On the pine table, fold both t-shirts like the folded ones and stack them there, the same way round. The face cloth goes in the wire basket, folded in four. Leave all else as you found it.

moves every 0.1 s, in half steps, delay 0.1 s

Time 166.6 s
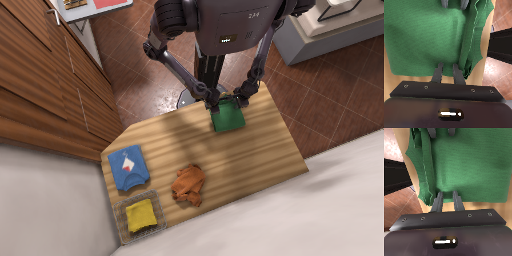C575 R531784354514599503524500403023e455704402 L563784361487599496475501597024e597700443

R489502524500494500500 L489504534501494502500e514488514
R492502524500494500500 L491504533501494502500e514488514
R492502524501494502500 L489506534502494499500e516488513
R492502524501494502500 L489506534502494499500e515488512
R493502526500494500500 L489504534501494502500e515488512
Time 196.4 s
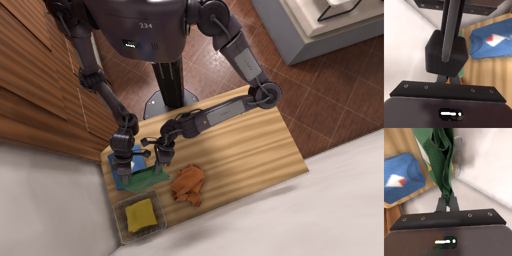C575 R427719249486576437527441424007e392696356 L458719259465568435473558576008e560661323

B507495500
B503498500
hold
hold
hold
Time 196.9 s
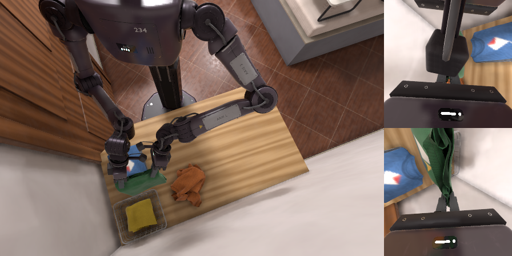C575 R424719246486576436527441424007e388696353 L455719257465568435473559576008e557661320

hold
hold
hold
hold
hold
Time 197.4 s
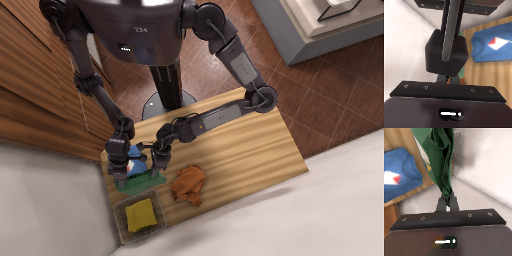C575 R424719245486576436527441424007e389696353 L455719256465568435473559576008e557661320

R493498512 L493498512
R484498520 L484500520
R474500529503500501500 L474500529503500501500
R467502537 L468500538
R466502539503500501500 L466502539503500501500
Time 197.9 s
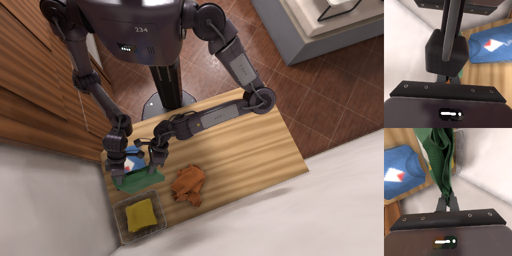C575 R421719250486577437527442423007e386696356 L451719261465568436472558577008e555662320

R469502540504500502500 L468504538503500501500
R471502539504500502500 L468504538503500501500
R469504537 L471504539503500501500
R469506537503500501500 L471504539503500501500
R471506539504500502500 L468506538504500502500
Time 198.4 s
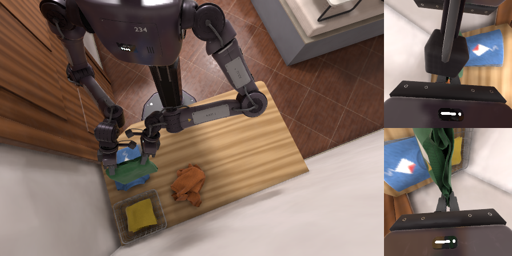C575 R412721260486578439528444422007e377697364 L443721271465570438472556578008e550667319

R471506539504500502500 L468506538
R469506537 L469506537503500501500
R469506537503500501500 L472506538
R471506539504500502500 L472508540503502501500
R472508538506500501500 L471506539504500502500
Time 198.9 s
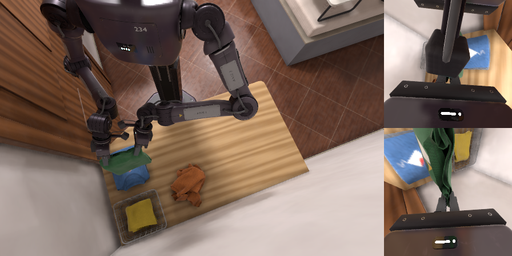C575 R403723270485579441528447420007e373697376 L434723281464571439472554580008e544671317

R471510536507500503500e502500535 L471508536507500503500
R474510537507500503500e499498532 L472512538507500503500
R474510537507502503500e498498533 L474512537507500503500
R472514538507502503500e500498536 L474514537507500503500
R472514538507500503500 L472516538507500503500
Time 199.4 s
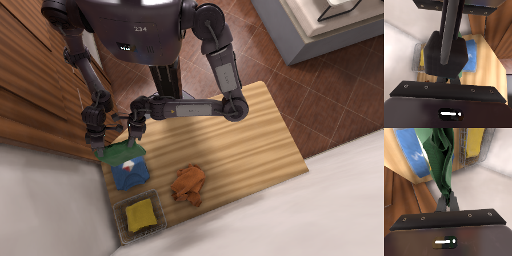C575 R396726280483582446529452417007e371696387 L426725291462573444471548582008e537675317

R474516537507500503500 L473516539507500503500
R474518537507500503500 L475516538507500503500
R474518537507500503500 L476518535507500503500
R476518535507500503500 L476518535507500503500
R481514529505500504500 L481514529
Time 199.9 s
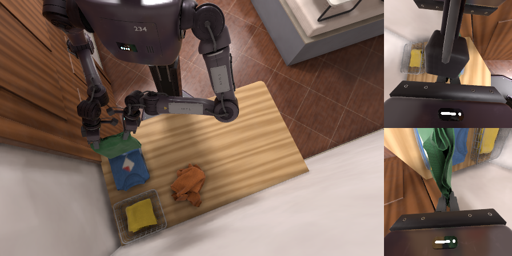C575 R388731290482585451530457415007e374695399 L419731300461576448470543585008e530679317

R486510522 L487510523504500502500
L493504512
R501500504
hold
hold
